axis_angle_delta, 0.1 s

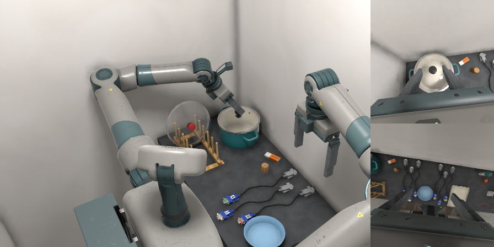R 508 64 347, 0 0 -100, 0 -100 0, 128. L 544 578 165, 52 0 -85, 0 -100 0, 66. Camera -152 -688 1337, 27 71 -65, 90 -42 -9

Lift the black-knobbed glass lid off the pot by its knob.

right position: 0.0 0.0 0.0; rotation: 0.86 -0.49 -0.15 0.1
left position: 0.7 -0.1 -2.3; rotation: 0.36 -0.78 0.51 0.1
